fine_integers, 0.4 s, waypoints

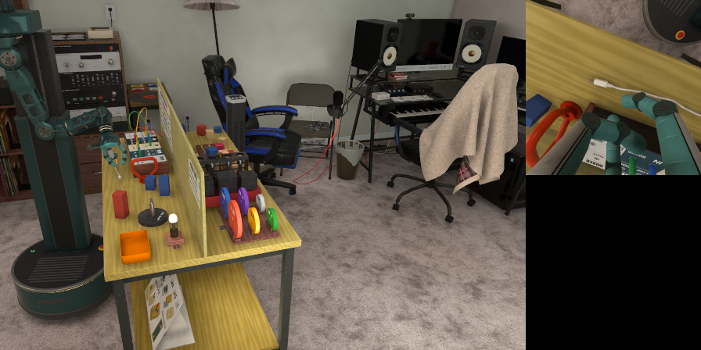R 135 388 883, 9 23 -97, -100 0 -10, 32, tips 0 29 107, 19 11 152, -19 11 152. Base. Camera 2096 829 1792, -89 12 -45, 12 99 3
13497,38802,88304,-20683,20371,1432,3198,0,2944,10680,1876,1083,15212,-1885,1088,15235,0,0,0

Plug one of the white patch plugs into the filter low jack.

13461,38719,87969,-21006,16299,-3138,3252,0,2911,10648,1842,1121,15216,-1875,1083,15239,1,0,0
